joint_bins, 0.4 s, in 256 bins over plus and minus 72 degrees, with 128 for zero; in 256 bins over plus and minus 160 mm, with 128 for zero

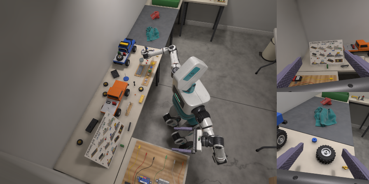R joints 89 112 -108 90 -149 85 109, 103 -860 920, -40 -77 -50, -89 46 0, 116. L joints 13 76 59 117 -68 87 6, 364 366 1307, 82 -48 -30, -50 -86 1, 128. Torso joints 329. Base. Camera 634 659 2441, -12 -54 -84, -95 32 -7

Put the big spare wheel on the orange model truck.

130 116 113 101 138 123 137 231 128 127 128 128 128 128 128 255 129 128 128 128
